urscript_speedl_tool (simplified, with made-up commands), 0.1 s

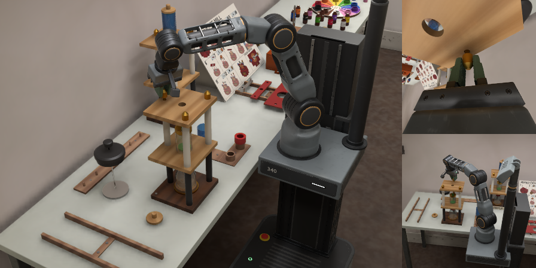R -142 788 1395, -18 94 30, -87 0 -50, 19. Base. Camera 2006, -1 57 82, 100 3 0

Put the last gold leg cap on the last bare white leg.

speedl(in_tool([-0.005, -0.002, -0.015, 0.00, 0.00, 0.00]), a=5)
rq_move(255)
set_base([0.000, 0.000, 0.00])
